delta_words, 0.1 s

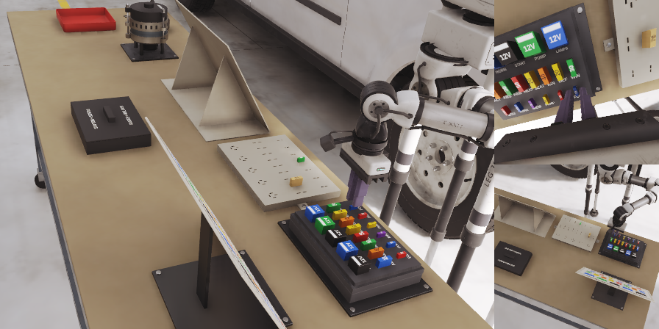R 288 627 921, 0 100 0, -35 0 94, 13. Base. Camera 687, 5 52 85, 100 -9 0

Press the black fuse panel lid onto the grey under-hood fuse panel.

R left 23 up 25 away 14 cw 8 open 32 B500500500
